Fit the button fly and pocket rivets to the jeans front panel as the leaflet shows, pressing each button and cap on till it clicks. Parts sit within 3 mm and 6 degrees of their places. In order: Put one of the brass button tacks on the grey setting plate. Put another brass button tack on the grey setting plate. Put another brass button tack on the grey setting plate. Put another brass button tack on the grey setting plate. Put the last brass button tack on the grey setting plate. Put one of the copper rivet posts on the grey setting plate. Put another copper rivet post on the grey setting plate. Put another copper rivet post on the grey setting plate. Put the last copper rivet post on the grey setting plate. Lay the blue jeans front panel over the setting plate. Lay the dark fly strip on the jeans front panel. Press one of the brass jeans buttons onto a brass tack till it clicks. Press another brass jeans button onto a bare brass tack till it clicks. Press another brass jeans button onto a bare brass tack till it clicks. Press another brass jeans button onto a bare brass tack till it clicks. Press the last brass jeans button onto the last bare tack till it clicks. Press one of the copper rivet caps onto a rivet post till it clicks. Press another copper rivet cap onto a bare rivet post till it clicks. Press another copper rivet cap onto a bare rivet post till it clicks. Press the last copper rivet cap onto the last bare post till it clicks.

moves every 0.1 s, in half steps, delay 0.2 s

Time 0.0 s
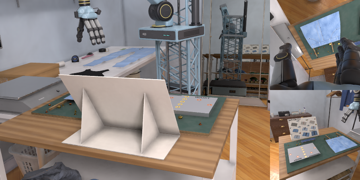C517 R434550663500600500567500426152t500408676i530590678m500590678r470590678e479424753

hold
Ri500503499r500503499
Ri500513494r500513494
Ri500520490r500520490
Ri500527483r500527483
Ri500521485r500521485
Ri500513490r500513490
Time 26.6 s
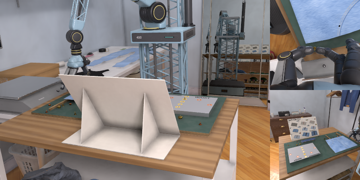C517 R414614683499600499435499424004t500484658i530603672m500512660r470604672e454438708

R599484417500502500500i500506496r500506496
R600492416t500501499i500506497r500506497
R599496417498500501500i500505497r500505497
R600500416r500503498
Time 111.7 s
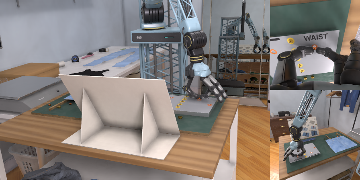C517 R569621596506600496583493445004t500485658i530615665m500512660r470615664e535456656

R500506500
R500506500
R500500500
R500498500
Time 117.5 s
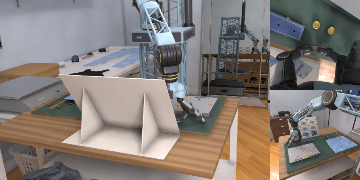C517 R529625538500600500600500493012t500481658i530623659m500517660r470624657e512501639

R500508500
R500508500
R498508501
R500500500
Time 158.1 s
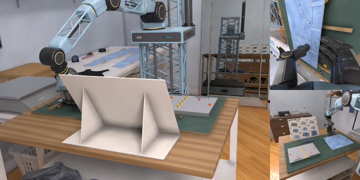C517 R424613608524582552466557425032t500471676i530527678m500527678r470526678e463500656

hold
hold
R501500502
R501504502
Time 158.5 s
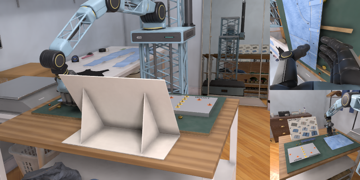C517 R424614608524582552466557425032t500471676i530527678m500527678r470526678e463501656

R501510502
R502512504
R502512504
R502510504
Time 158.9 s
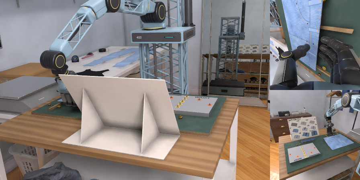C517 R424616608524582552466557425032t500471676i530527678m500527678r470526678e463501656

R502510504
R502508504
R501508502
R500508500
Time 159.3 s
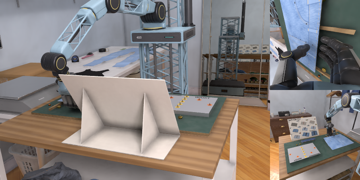C517 R425618609524582552466557425032t500471676i530527678m500527678r470526678e463502656

R500508500
R501498502r500501500
R501498502r500502500
Rr500502500
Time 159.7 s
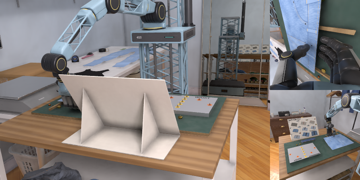C517 R425619609523582552466557425031t500471676i530526678m500526678r470525678e463502656

Rr500501500
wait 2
R504500507
R505500513
R506500515
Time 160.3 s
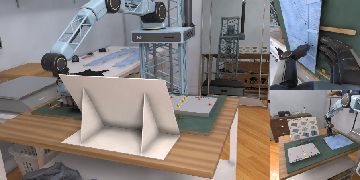C517 R425619609524582552466557425031t500471676i530526678m500526678r470526678e463501656

R505500513
R506500512
R506500512
R506500511
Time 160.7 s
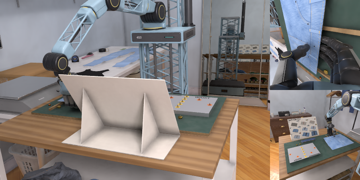C517 R426619612524582552466557425031t500471676i530526678m500526678r470526678e463498657

R504498507502500499500
R502494504506500499500
R501490502510500497500
R500490500507500496500
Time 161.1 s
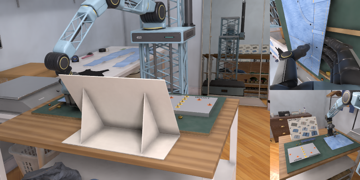C517 R427618614524582553466558426032t500471676i530527678m500527678r470526678e464497657

hold
R500498500502500499500
R500498500
hold
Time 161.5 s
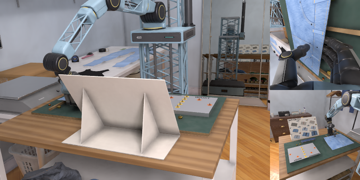C517 R427617614525579556467561428032t500471676i530527678m500527678r470527678e464499656

hold
hold
R501486502
R503468505502500499500
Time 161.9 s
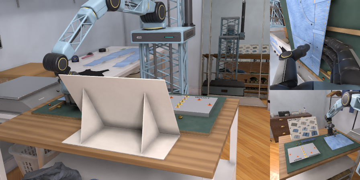C517 R427617614525579556467562428032t500471676i530527678m500527678r470527678e464500656

R506442511504500498500
R508426516507500496500
R510410524507500496500
R515408533507500496500
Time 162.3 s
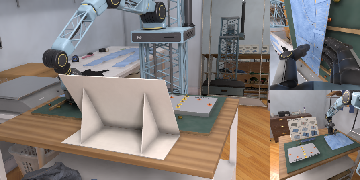C517 R428608615526578558468563429032t500471676i530527678m500527678r470527678e465492658

R517414536507500496500i500499500
R517430536509500495500t500501500i500498500m500499500r500499500
R513450529t500504500i500496500m500496500r500496500
R510468519505500497500t500506498i500497499m500497499r500497499
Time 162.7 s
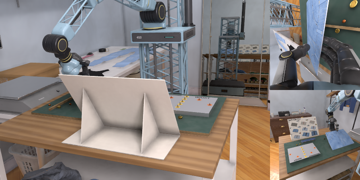C517 R431590622527574561469567432032t500471676i530527678m500527678r470527678e467477662

R505488509t500514495i500493498m500493498r500493498
R501502497t500518493i500490497m500491497r500491497
R496510493t500521492i500488497m500488497r500488497
R496508493t500516494i500489497m500490498r500490498
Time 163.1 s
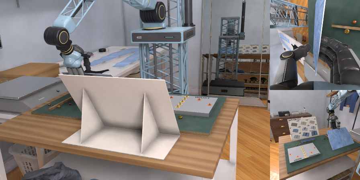C517 R432585626528572563470569434017t500481673i530521677m500521677r470521677e468474663

R498506496t500511496i500492498m500492498r500492498
R499504498t500511495i500491497m500492497r500492497
Rt500513494i500489497m500490497r500490497
R499498498t500514494m500490497r500490497
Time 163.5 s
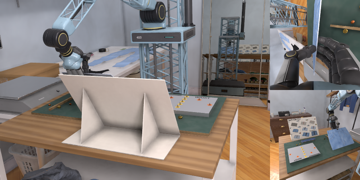C517 R432587624529572563470569434000t500493669i530514675m500514675r470513675e468476662

R496490488m500490497r500490497
R492480481t500515493i500489496m500489497r500489497
R498468483502498499500t500516492i500488495m500488496r500488496
R508458489502494499500
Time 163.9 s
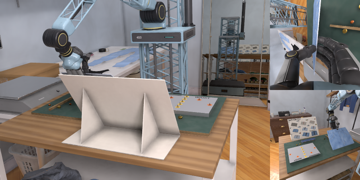C517 R431585623529572563470569434000t500493670i530513676m500513676r470513676e467477662

R522454491502488499500
R533456485503484501500
R543460479504478500500
R552462475506474499500
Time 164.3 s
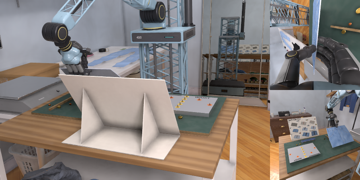C517 R434577620525572565474570433000t500493670i530513676m500513676r470512677e472473662

R563474474506468499500
R571488472506464499500
R582500471506460499500
R591508471507456501500
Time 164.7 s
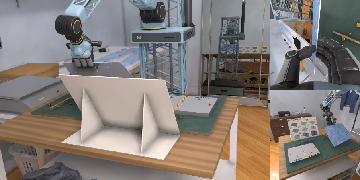C517 R445571615512570571488572431000t500493671i530513676m500513676r470512677e483468658

R600512470507452501500
R605512472507448501500t500517491m500488495r500487495
R611512475508446503500
R616512480509444504500
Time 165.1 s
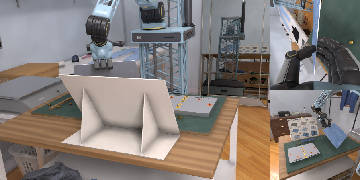C517 R463573609488566574510575435000t500493671i530513676m500513676r470512677e500466653

R620514484509442504500
R623514490509440504500
R624514496507438505500
R623514501505436506500
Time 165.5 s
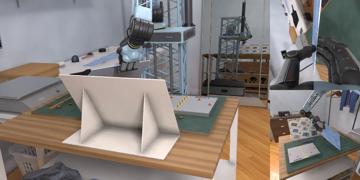C517 R486575605457561567533579448000t500493671i530513676m500512676r470512677e522462652

R619516508506436508500
R615516512505436509500e593476523
R610516517505436509500
R603516520502436508500
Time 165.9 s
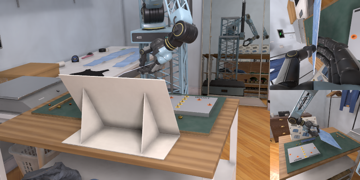C517 R511579605429555543547583471000t500493671i530513676m500512676r470512677e543457656

R596516524502436508500
R590516525501436511500
R581516525500438509500
R573516527500440509500
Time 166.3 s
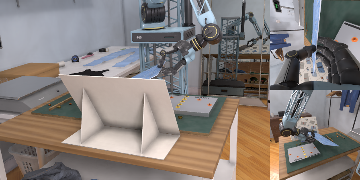C517 R531582609414550507550587496000t500493671i530513676m500513676r470512677e560452663

R562516528497440508500
R554516526497442508500e549488533
R546514523497446506500e539492527
R539514518497448506500
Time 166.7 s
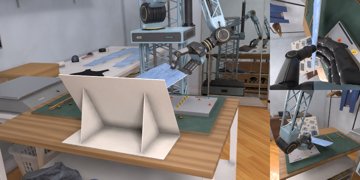C517 R546585613416544468542590516000t500493671i530513676m500513676r470512677e573449671

R532514515495450507500
R527514513494454505500
R519512510496458505500
R515510508496462505500
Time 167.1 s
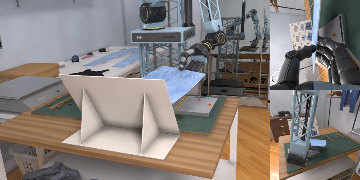C517 R554588616432539439529592526000t500493671i530513676m500513676r470512677e580448675

R512512505496466505500
R510518502496470502500t500518490i500488496m500487495r500487494
R507518501496476502500
R504516500496480502500
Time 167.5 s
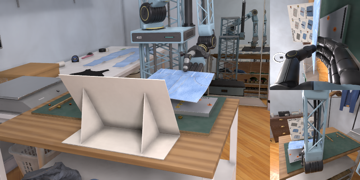C517 R558591617449536422519593531000t500493671i530513676m500512676r470512677e583451675

R504514500496486502500
R503512501498492501500
R500508500
R498504501500498500500
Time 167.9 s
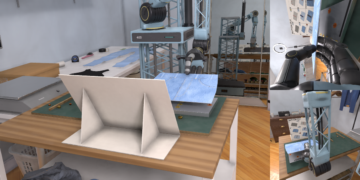C517 R560594617459534415515594531000t500493671i530513677m500512677r470512677e585455673

hold
R498498501
R500498500
hold
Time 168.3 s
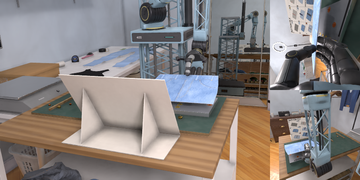C517 R560595617460535415514594532000t500493671i530513677m500512677r470512677e585455673

hold
Re495502494
Re485504488
R498502501e477504483
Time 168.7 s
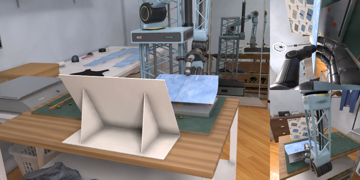C517 R560595617460535415514594532000t500493671i530513677m500512677r470512677e585455672

Re468506478
Re462504475
R499498498e463506477
Re467504481
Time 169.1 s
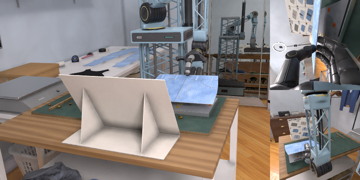C517 R560596617460535415514594532000t500493671i530513677m500512677r470512677e578456668

R500498500
hold
hold
hold
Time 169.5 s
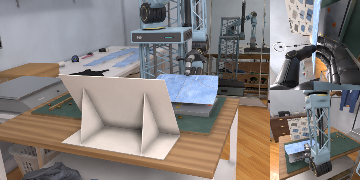C517 R560595617460535415514594532000t500493671i530513677m500512677r470512677e574456666

hold
Re486502491
Re469506480
Re453510470
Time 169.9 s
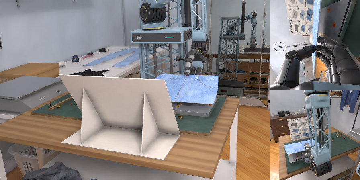C517 R560595617460535415514594532000t500493671i530513677m500512677r470512677e573456665

Re448514469
Re446516470
Re444518471
Re444520471
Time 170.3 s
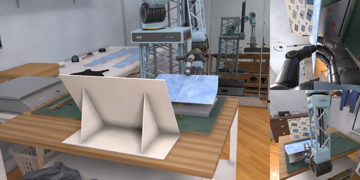C517 R560595617460535415514594532000t500493671i530513677m500512677r470512677e563459659

Re444522471
Re445524472
R499500498e445526472
Re444528475
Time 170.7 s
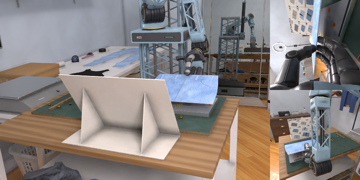C517 R560595617460535415514594532000t500493671i530513677m500512677r470512677e551463654

Re444530475
Re442534476
Re443534478
R498500501e444538480
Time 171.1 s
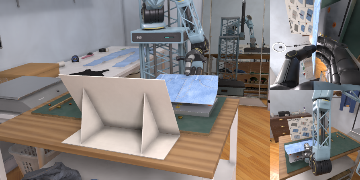C517 R560595617460535415515594532000t500493671i530513677m500512677r470512677e539469649

Re444538480
Re445540481
Re448544482
Re447546485
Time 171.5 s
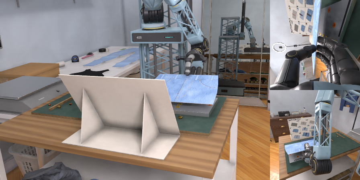C517 R560595617460535415515594532000t500493671i530513677m500512677r470512677e527476645

Re445548486
Re451548488
R499498498e467532493
hold
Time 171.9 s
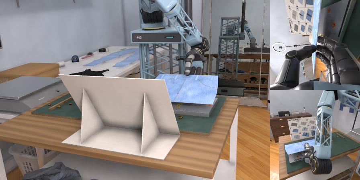C517 R560595617460535415515593532000t500493671i530513677m500512677r470512677e516486642

hold
hold
R498500501498500501500e496508497
Re477528494
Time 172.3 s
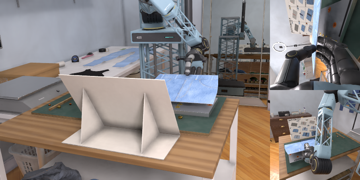C517 R560595617461535415514594532000t500493671i530513677m500512677r470512677e514487642

Re458546493
Re452554494
Re453554496
Re458550497
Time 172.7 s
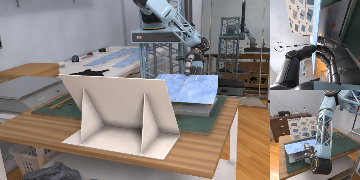C517 R560595617460535415514594532000t500493671i530513677m500512677r470512677e507495641

Re470538498
hold
hold
hold
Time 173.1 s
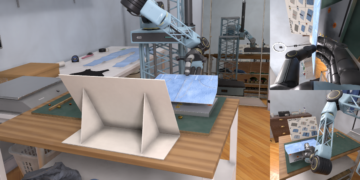C517 R560595617460535415514594532000t500493671i530513677m500512677r470512677e500503640

hold
R501510502506498503500
R501522502512496505500e512484501
R501528502512496505500e527470499
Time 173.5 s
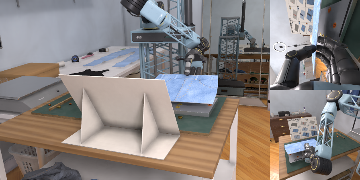C517 R560596617461536415513593533000t500493671i530513677m500512677r470512677e500502640

R501526502511498503500e538464500
R501520502508500503500e531470499
R500514500e527478499
R500508500e525482500
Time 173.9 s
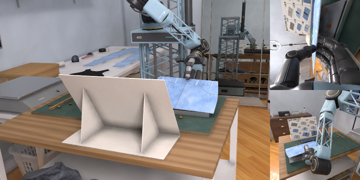C517 R560602617461541417510591540000t500493671i530513677m500512677r470512677e507496640

R500504500e523482501
R501504502e516490501
hold
hold
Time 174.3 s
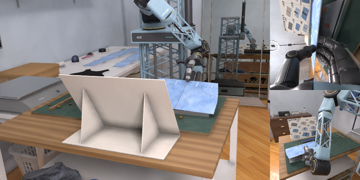C517 R560603617461541418510591541000t500493671i530513677m500512677r470512676e511493640

hold
R500498500t500514493i500490496m500490496r500490496e507488501
R500498500502500499500t500509496i500493497m500493497r500493497e511478503
R501504502505500497500t500504499i500496499m500496499r500496499e512474505
R500512504508500498500t500501500i500497499m500497499r500498499e514478504
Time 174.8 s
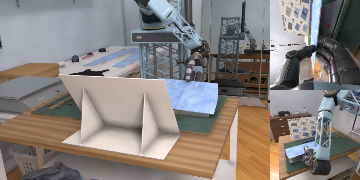C517 R560603617461542418510591541000t500493671i530513677m500512677r470512677e513491641

R502516504510500497500t500500501i500498499m500498499r500499499e509478504
R502518504512500494500t500499501m500499499r500499500e504476507
R502520504514500493500t500499501i500498499m500499500r500501501e499476507
R500520504515500494500e499478507
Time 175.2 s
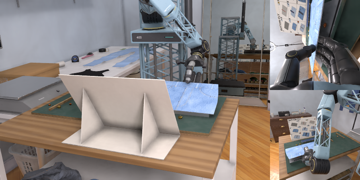C517 R561606618462548421513587547000t500491672i530515678m500513677r470512676e515487642

R501520502515500494500r500499500e490486507
R500518500512500493500i500498500r500499500
R498518501512500494500t500499501
R498516501511500494500
